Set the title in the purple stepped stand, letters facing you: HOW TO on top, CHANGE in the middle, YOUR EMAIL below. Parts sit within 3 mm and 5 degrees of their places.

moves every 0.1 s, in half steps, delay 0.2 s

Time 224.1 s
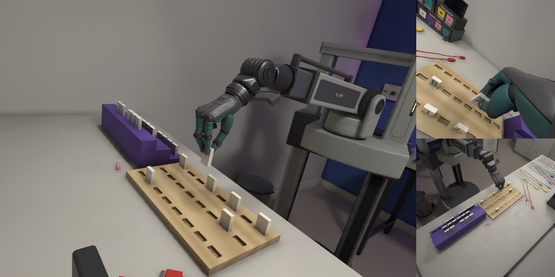C519 R510559404494599491421489440005t515537621i523557622m506557623r492528565l483531557e553514441

R436496611493502505500
R436498611493502505500
R438498611494502503500
R438498611496502503500
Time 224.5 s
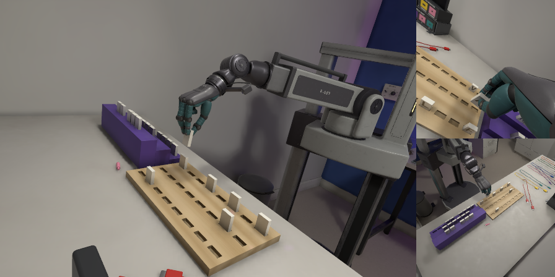C519 R496557428490598485421483441005t515537621i523557622m506557623r492528565l483531557e544515463

R438498609495502505500
R438498609493502505500
R438496611493502505500
R438496609496502503500
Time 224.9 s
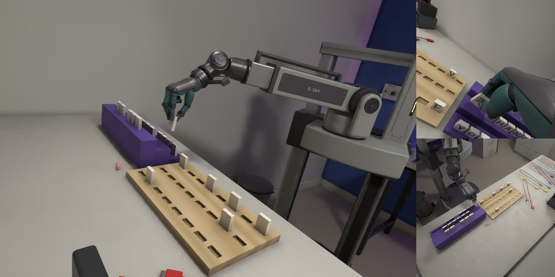C519 R482557453487597480421477443005t515537621i523557622m506557623r492528565l483531557e533516485

R438496609496500503500
R436496609496500503500
R436496609496502503500
R438500607496502503500
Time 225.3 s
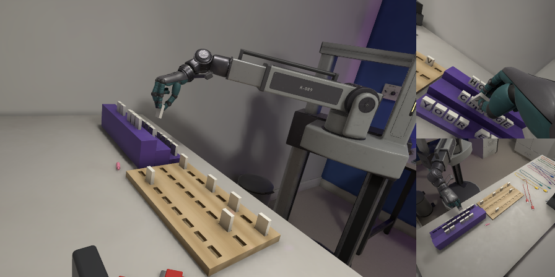C519 R468556478484595475421472445005t515537621i523557622m506557623r492528565l483531557e521517507

R443522598498502504500
R453546583498502502500
R472572547
R490590513
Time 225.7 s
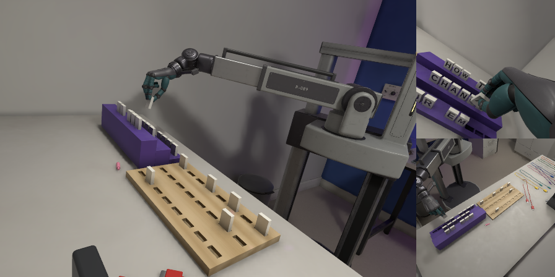C519 R455557502481594471422468447005t515537621i523557622m506557623r492528565l483531557e508520529

R500580498502500502500
R502554496
R502526496
Rt500516494r500501498
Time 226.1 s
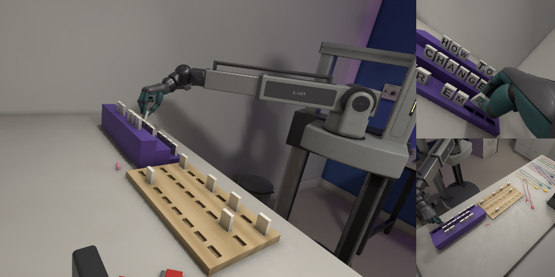C519 R451575509480593470422467447005t515537621i523557622m506557623r492528565l483531557e504535535

hold
hold
hold
hold
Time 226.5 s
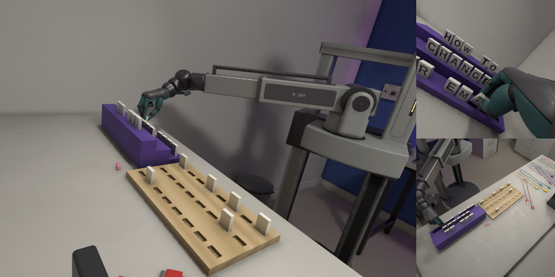C519 R451578509480594471422467447005t514537622i523557621m506557623r492529565l483531557e505538534

R501498496
hold
R501498496
hold
hold
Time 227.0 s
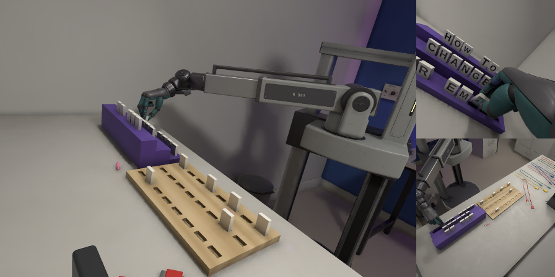C519 R451578508480594471422467447005t514537622i523557621m506557623r492529565l483531557e505537534

R500500498
R502502496502500500500
R505504495
R504504497502500498500
R504504501
R504504502
